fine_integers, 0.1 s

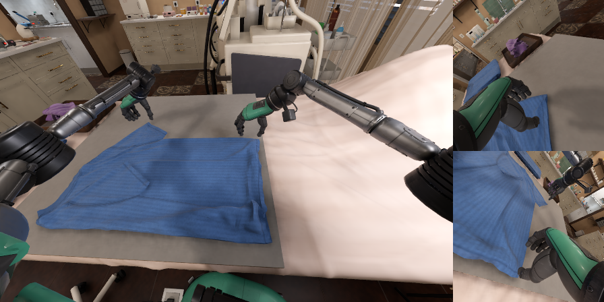R 615 66 844, 12 5 -99, -6 100 5, 50, tips 15 14 125, 21 79 125, 4 79 125, -13 79 122, -28 82 109. L 625 536 856, 9 6 -99, 1 -100 -6, 51, tips 15 -14 125, 21 -80 125, 4 -79 126, -13 -80 121, -28 -82 110. Base. Head 15 35. Camera 178 23 1215, 65 21 -73, 25 -97 -6
61460,6649,84409,-918,30156,756,4971,1462,1447,12451,2119,7927,12539,355,7910,12522,-1272,7936,12161,-2800,8179,10944,62454,53587,85593,-30809,-45,-1439,5075,1508,-1386,12473,2107,-7987,12548,397,-7935,12582,-1286,-8027,12137,-2803,-8212,10962,0,0,0,2626,6106

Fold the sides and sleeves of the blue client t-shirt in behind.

60992,7030,84262,-1852,30012,583,4961,1468,1423,12451,2112,7872,12542,361,7832,12519,-1269,7955,12163,-2789,8118,10939,62604,54792,85042,-30614,-2191,-1622,5111,1515,-1365,12473,2104,-8006,12549,399,-7947,12581,-1283,-8046,12140,-2798,-8223,10961,-3,-1,-6,2626,6113
